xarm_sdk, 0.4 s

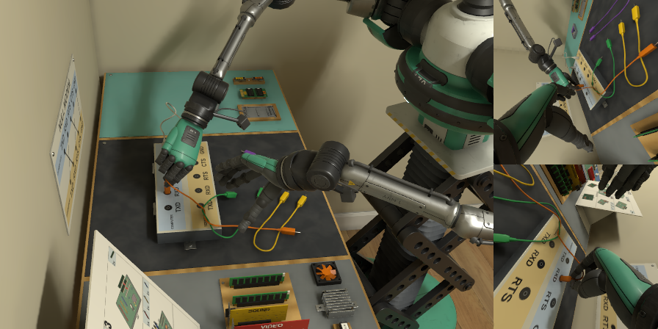R 644 -101 894, 47 -18 -87, 36 93 0, 0, tips 12 39 124, 17 54 125, 6 45 63, -10 42 57, -22 41 51. L 567 101 982, 64 -8 -76, 12 99 0, 96, tips 15 12 123, 21 -106 124, 4 -106 125, -13 -107 122, -28 -104 102. Base. Camera 842 733 1629, -33 -71 -63, -93 37 7
right.set_servo_cartesian([644.0, -100.8, 894.1, 179.8, 29.9, 159.1])
right.set_gripper_position(0)
right.move_thumb(12.3, 38.6, 123.6)
right.move_index(16.5, 54.3, 125.2)
right.move_middle(6.5, 45.0, 62.7)
right.move_ring(-9.8, 41.9, 56.6)
right.move_little(-21.9, 40.9, 51.3)
left.set_servo_cartesian([566.6, 100.6, 982.0, -179.8, 40.3, 173.0])
left.set_gripper_position(850)
left.move_thumb(15.1, 12.0, 123.1)
left.move_index(21.1, -105.7, 124.2)
left.move_middle(4.0, -106.2, 125.3)
left.move_ring(-12.5, -106.9, 121.5)
left.move_little(-28.1, -104.4, 102.2)
base.move(0.0, 0.0, 0.0)

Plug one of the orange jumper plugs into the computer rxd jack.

right.set_servo_cartesian([643.8, -105.5, 879.1, 180.3, 29.6, 159.2])
right.move_thumb(19.0, 68.7, 108.8)
right.move_index(22.2, 23.9, 108.2)
right.move_middle(6.4, 44.5, 63.1)
right.move_ring(-10.3, 42.4, 56.1)
right.move_little(-21.9, 41.8, 50.4)
left.set_servo_cartesian([567.8, 100.2, 981.5, -179.8, 40.3, 173.0])
